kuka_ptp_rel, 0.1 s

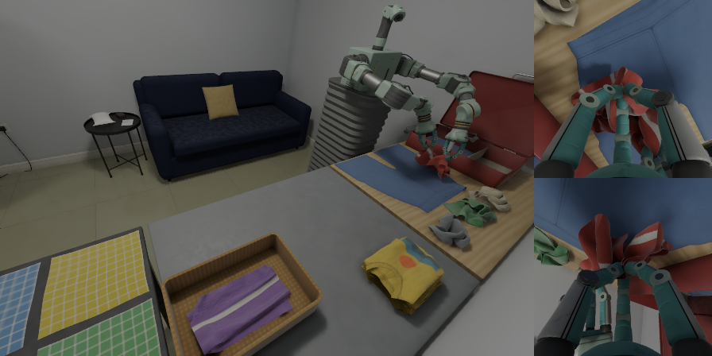R joints 84 14 -103 108 -156 85 156, 518 36 945, 46 18 -87, -24 97 8, 2, tips 0 -6 148, 8 7 148, -9 6 148. L joints 86 16 -101 73 -117 72 -48, 633 35 942, 23 -18 -95, 3 -98 20, 0, tips 0 10 148, 4 -4 147, -6 -5 148. Torso joints 437. Base. Camera 970 -1331 1492, -65 45 -61, 51 86 8

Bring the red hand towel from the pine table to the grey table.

R: PTP_REL {A1 1.11, A2 0.24, A3 0.53, A4 0.67, A5 1.53, A6 0.27, A7 -1.45}
R: GRIP(47.7)
L: PTP_REL {A1 1.02, A2 0.75, A3 0.14, A4 1.43, A5 -0.30, A6 0.86, A7 2.02}
L: GRIP(47.2)
